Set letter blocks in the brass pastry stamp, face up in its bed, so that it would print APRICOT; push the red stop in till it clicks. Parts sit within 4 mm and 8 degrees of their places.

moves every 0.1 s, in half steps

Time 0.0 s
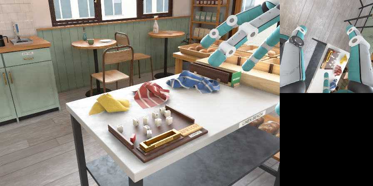C522 R545529338448585511487480597158t500410647i585472647m553573647r447573647l415472647e660428369

R502498502
B503504500
B509516500
B516530500
B522540500
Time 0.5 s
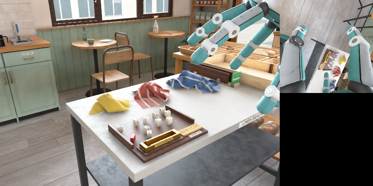C522 R537528340447584511487480597158t500410647i585472647m553573647r447573647l415472647e653428370

B525543500
B523540500
B517530500
B509515500
hold
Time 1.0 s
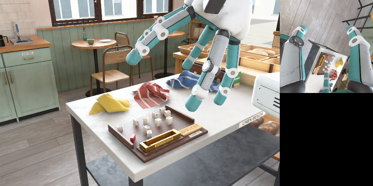C522 R518529344448585511487480597158t500410647i585472647m553573647r447573647l415472647e634428375

hold
hold
hold
hold
hold
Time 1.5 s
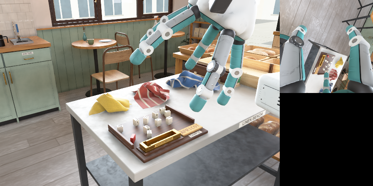C522 R519529343448585511487480597158t500410647i585472647m553573647r447573647l415472647e634428374

hold
hold
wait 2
Ri503499499l497499499
Ri511497495l489497495
Ri514496493l486496493
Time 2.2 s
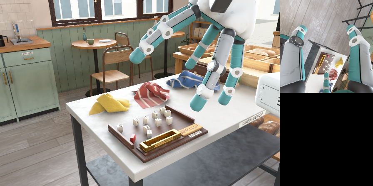C522 R519529343448585511487480597158t500410647i589471645m553573647r447573647l411471645e634428374

Ri522493485l478493485
hold
Ri512496490l488496490
Ri507498495l494498495
hold
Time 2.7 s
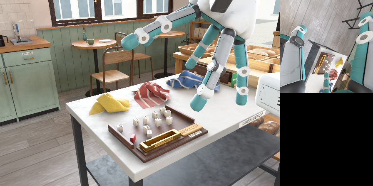C522 R519529343448585511487480597158t500410647i610464631m553573647r447573647l390464631e634428374

Rt500501500
R496500506t500504500m498497500r502497500
R486504512502502496500t500507500m496494500r504494500
R468510525504504492500t500510500m494492500r506492500
R451518537506504490500t500510500m494491500r506491500
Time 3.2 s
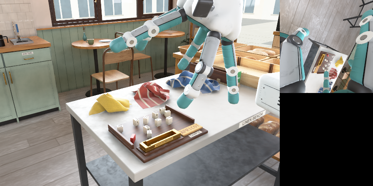C522 R514531347451586513488479597145t500419647i613464629m548565647r452565647l388464629e630428372

R433528553508504486500t500508500m494491500r506491500
R421536569508506482500t500506500m494491500r506491500
R417546583506506480500t500505500m493491500r507491500
R421554591504506480500t500506500m493491500r507491500
R431560595502506482500t500507500m493491500r507491500
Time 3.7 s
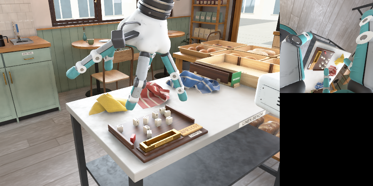C522 R495541365467592519489476596119t500429647i613464629m539553647r461553647l388464629e603432368

R438562597500504482500t500508500m494491500r506491500
R446566599500504484500t500508500m493491500r507491500
R452570601498504484500t500508500m493491500r507491500
R462572603496504484500t500508500m493491500r507491500
R468574605494502486500t500508500m493490500r507490500
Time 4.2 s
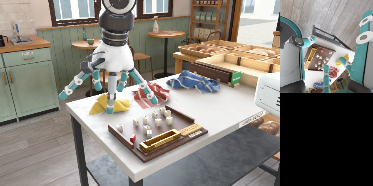C522 R481560391484597518489480597089t500441647i613464629m529540647r471540647l388464629e578444376

R476578602494502488500t500509500m493490500r507490500
R484580602492502490500t500510500m493490500r507490500
R492582602492502490500t500511500m493490500r507490500
R498582602490502490500t500511500m493490500r507490500
R506582598490500492500t500511499m493490499r507490499
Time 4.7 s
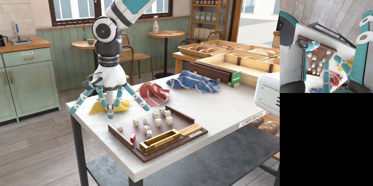C522 R477585422496600508489491599052t500458647i613464629m518524647r482524647l388464629e562462391

R511582594490500494500t500511499m496495499r504495499
R515574582490502496500t500511500m496495500r504495500
R517560566492502496500t500511500m497496500r503496500
R515540544494500498500t500511500
R510524526t500504498i499500501m497495498r503495498
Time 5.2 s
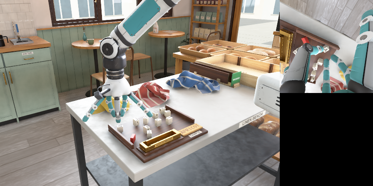C522 R481601439500600500489500599030t500474647i613464629m513518647r487518647l388464629e557478405

R508512514t500501500i500499500m500499500r500499500
Rt500502500
R502498500500500500500
R502496498t500501500m499500500r501500500
Rt500508496i498501502m495494496r505494496l503501503
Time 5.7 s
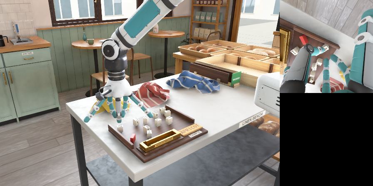C522 R481603441500600500489500599026t500477646i613463629m512516647r488516647l388464629e557479406

Rt500502501i500501500m500501500r500501500l499500500
hold
Rt500497502i501500499
hold
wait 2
R504496498
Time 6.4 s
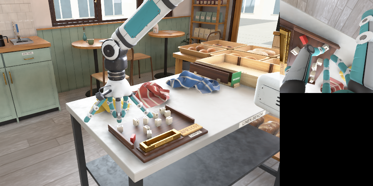C522 R481602441500600500489500599026t500479646i613464629m512517647r488517646l388464630e557479406

hold
hold
hold
R504504498
R506510496
R508520494
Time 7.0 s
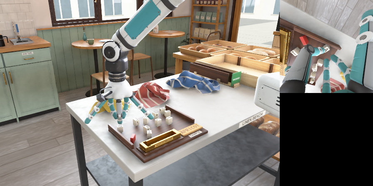C522 R482604440500600500489500599026t500479646i613464629m512517647r488517647l388464630e556479406

R506526496
R504528498
R502524498t500501500m499499500r501499500
R502516498t500505500m497496500r503496500
R502506498
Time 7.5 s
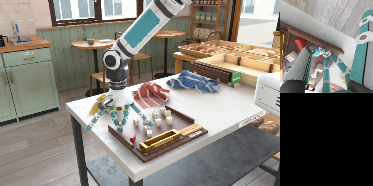C522 R482611440500600500489500599021t500481647i613464629m511515647r489515647l388464630e555483407

Rt500505500m497496500r503496500
Rt500505500m497496500r503496500
Rt500501499m499499499r500499499
Rt500503497i497501503m498497497r502497497l501500500
Rt500504497i494502505l503501503
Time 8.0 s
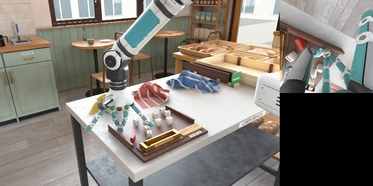C522 R482611440500600500489500599015t500484646i612464630m509513646r491513646l390465632e555484407

Rt500505498m498497498r502496498l504501503
Ri494502505m499497499l503501502
Ri494502505r501497499l502500502
R502494500i494502505l505501504
R502480500i495501504l506502504
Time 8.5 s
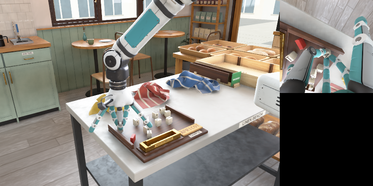C522 R482610440500600500489500599015t500484646i603467638m509513646r491513646l396466636e555483407

R504464500i497501502l503501502
R506454498500502500500i499500500l501500501
R512452496500506500500i501500499l503501502
R528462492500518500500i499500500l502501501
R548476485500530500500i498501501l499500499
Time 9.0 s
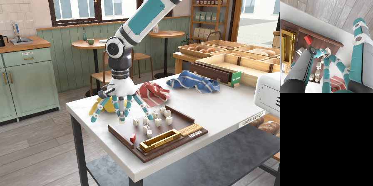C522 R486600439500600500498500600015t500484646i600467639m509513646r491513646l401468640e559475405

R574488479500546500500l501500500
R594494475500560500500
R606498472500566500500
R608498470498568500500
R606498468498570498500
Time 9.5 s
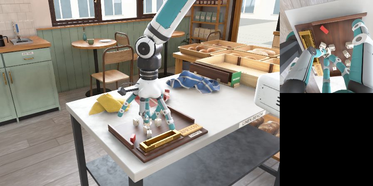C522 R511600431499600500552501585015t500484646i599468640m509513646r491513646l402468640e569459403

R602498470500566498500
R588500477500556498500
R568502481500544500500
R542508487500526500500
R522514494500512498500
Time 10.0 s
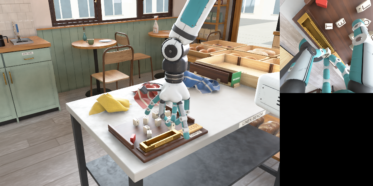C522 R529601426499600500582501558015t500484646i599468640m509513646r491513646l402468640e577451401

R510516498500504498500
R504512498
R502504498
hold
Rm500496499r500496499
hold
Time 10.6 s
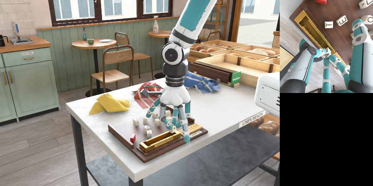C522 R529603426500600500582500557015t500484646i599468640m509513646r491513646l402468640e575453402

hold
R504502500500500502500
R504506502498500504500
R506506502496500504500
R504506502
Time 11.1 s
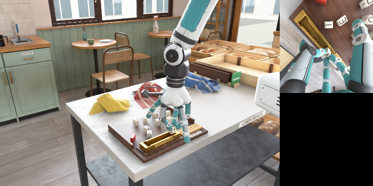C522 R529605427498600498582502557015t500484647i599468640m509512646r491512646l402468640e575453403

R502504500
R500502502
R500500502
R500502502
R502502500
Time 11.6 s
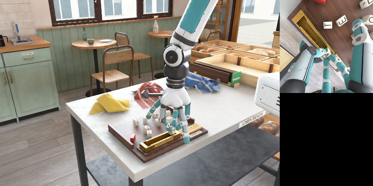C522 R529606427498600498582503557015t500484647i599468640m509512647r491512646l402468640e575454404

R502504500
R504506498
R504506498
R504504498
R504502500
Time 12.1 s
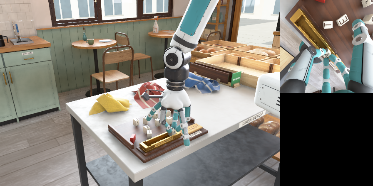C522 R529608427498600498582503557015t500484647i599468640m509512647r491512646l402468640e574455404

hold
R504500500t500505497r501497499
hold
hold
Rt500504498m500498499r501498499
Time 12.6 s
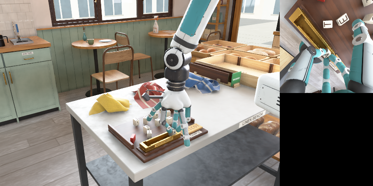C522 R530608427498600498582503557015t500484646i599468640m509512646r491512647l402468640e574456404

R502496500t500502500m500499500r500499500
Rt500499500m500501500r499500500
Rr499501500
Rm501501500
Rt500499500r499501500
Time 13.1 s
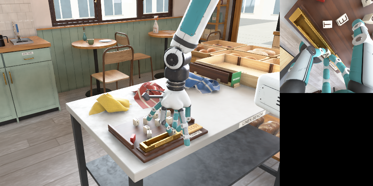C522 R530608427498600498582503557018t500482647i599468640m509514647r490513647l402468640e574455404

Rt500497500m502502500r498502500
Rt500497500m502502500r498503500
R504490498i505498497m502503500l495499497
R504480498i509497494l491497494
R502474504i510496492l490497492
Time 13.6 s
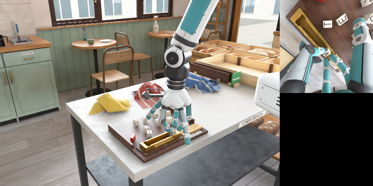C522 R530606427498600498582503557024t500479647i603467637m512516647r488516647l397467638e575454404

R502474512i508497493m501501500l491497493
R502482530500498500500t500497500i506498495m502502500r498503500l494498495
R501492552l496499497
R501498574502498498500i502499498l499500499
R501498592502496498500l499500499
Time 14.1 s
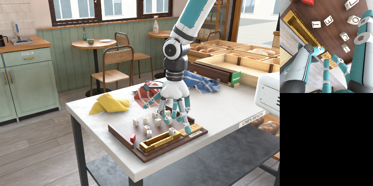C522 R530603438499600498581502558030t500477647i612464630m513518647r486519647l388464630e577454408

R502498600
R500498600502496500500i501500499l498499498
R499498592
R501498580502498498500
R503498560502498498500
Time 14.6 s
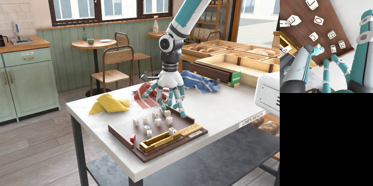C522 R529603462499600499580501560031t500477647i612463629m514519647r486519647l388464630e578462420

R503498538
R502498516
hold
hold
R502498500
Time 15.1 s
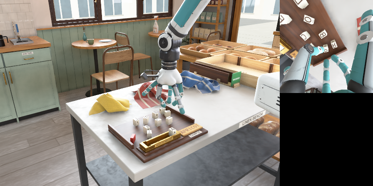C522 R530603469500600500579500561031t500477647i613463629m514519647r486519647l387463629e579463422

hold
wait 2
R500504498
R500512500
R500522502502500502500
R502528502
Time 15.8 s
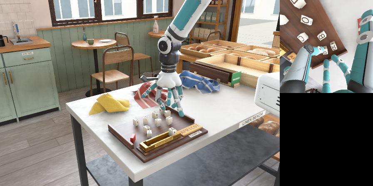C522 R529606469500600500579500561031t500477647i613463629m514519647r486519647l387463629e578465423

R502528500
R502524498t500502500m499498500r501498500
R502516498t500505500m497496500r503495500
R502506498t500508500m495493500r505493500
Rt500510500m497496500r504495500
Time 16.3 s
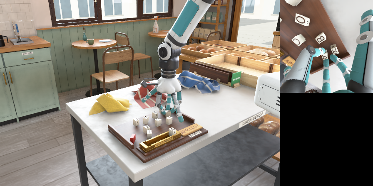C522 R529611469500600500579500561023t500481647i613463629m511515647r488516647l387463629e576469425

Rt500503500m496495500
Rt500502499m499499499r502497498
Rt500504497i497501503m498497498r504493496l502501501
Ri495502505m498498498l504501504
Rt500506497i494502505m498498499r503493497l505502505
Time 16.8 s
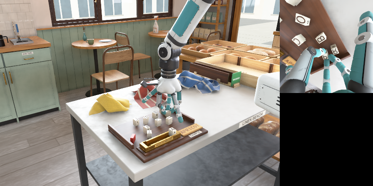C522 R529611469500600500579500561016t500483647i610464632m508511646r490516647l391465633e576469424

Ri494502505l504501503
Ri495502504
R502496500i494502504l502501501
R502482500
R502466498i495501503r502493497
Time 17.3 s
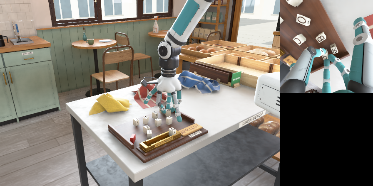C522 R529609469500600500579500561016t500483647i601467638m507510646r490516648l399467639e576468424

R502454496500498500500
R502452494500494500500
R502462484500480500500
R499476468498464498500
R497488452498444498500
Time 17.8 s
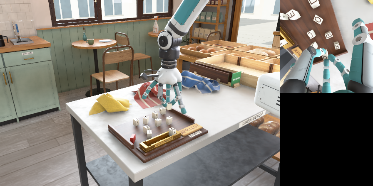C522 R529600465500600500566500575016t500483647i599467639m507510646r489515648l400468640e579461420

R497494440500428500500
R497498432500420500500
R497498428500418498500
R495498428500416498500
R495498428498414500500
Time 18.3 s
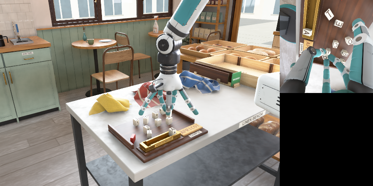C522 R527600446501600501496499600016t500483647i599467639m507510646r489515648l400468640e577457411

R497498430498416500500
R497498430500416498500
R495498430500418498500
R497498432500420500500
R499500444500432500500
